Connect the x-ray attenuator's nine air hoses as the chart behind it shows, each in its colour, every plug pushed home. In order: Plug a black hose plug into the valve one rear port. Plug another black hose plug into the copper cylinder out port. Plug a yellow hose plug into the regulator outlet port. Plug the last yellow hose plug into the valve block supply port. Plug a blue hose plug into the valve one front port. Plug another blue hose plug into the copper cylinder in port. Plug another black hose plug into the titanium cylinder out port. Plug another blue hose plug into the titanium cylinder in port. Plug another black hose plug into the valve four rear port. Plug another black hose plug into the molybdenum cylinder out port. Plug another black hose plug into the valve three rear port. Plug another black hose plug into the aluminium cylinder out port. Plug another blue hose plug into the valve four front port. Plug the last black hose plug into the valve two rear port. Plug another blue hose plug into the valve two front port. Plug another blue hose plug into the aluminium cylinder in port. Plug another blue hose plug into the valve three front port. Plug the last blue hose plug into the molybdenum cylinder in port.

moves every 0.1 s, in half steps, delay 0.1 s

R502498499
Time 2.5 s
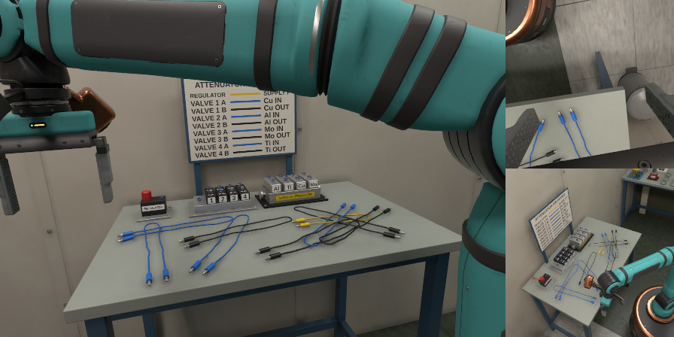C514 R429537351500600500404500471110

E498494
E494482
E490473
E491476
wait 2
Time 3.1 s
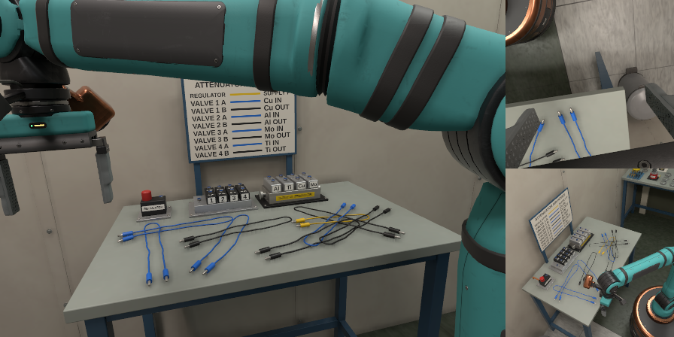C514 R429537351500600500404500471110

hold
hold
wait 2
R502496501511500504500
R501496504525500508500
R500494508544500513500
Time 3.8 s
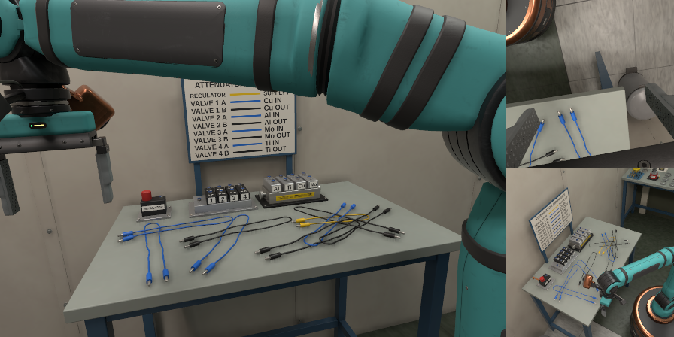C514 R429537351500600501404500471110

R499494510557500517500
R500492510555500518500
R501492510544500514500
R499494508529500510500
hold
